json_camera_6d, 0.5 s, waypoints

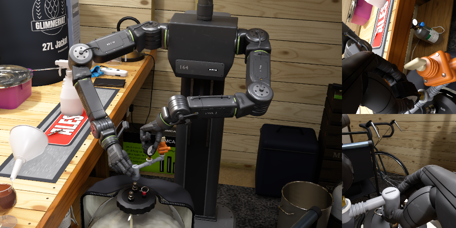R -133 200 1621, 65 74 18, -6 29 -96, 16, tips 13 26 103, 18 56 105, 6 54 105, -8 37 46, -18 36 42. L -79 122 1636, -25 96 15, 72 29 -63, 14, tips 14 -20 105, 22 -46 105, 7 -47 105, -8 -35 47, -19 -35 42. Camera 1762, 3 -90 -43
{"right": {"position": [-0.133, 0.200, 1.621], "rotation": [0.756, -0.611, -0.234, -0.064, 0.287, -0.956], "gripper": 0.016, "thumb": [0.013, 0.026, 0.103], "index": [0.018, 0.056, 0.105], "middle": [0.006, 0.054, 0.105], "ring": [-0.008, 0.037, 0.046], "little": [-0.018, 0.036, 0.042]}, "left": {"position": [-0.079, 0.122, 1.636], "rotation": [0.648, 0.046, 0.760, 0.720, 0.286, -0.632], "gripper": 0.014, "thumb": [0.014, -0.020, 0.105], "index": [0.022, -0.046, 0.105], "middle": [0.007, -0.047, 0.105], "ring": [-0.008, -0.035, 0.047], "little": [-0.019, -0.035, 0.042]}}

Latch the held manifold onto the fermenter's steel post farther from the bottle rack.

{"right": {"position": [-0.134, 0.207, 1.623], "rotation": [0.755, -0.612, -0.235, -0.064, 0.289, -0.955], "gripper": 0.002, "thumb": [0.021, 0.071, 0.070], "index": [0.017, 0.030, 0.092], "middle": [0.004, 0.027, 0.088], "ring": [-0.009, 0.036, 0.047], "little": [-0.018, 0.036, 0.043]}, "left": {"position": [-0.080, 0.129, 1.638], "rotation": [0.650, 0.044, 0.759, 0.720, 0.285, -0.633], "gripper": 0.000, "thumb": [0.017, -0.048, 0.094], "index": [0.017, -0.034, 0.099], "middle": [0.004, -0.034, 0.098], "ring": [-0.008, -0.035, 0.047], "little": [-0.018, -0.035, 0.042]}}
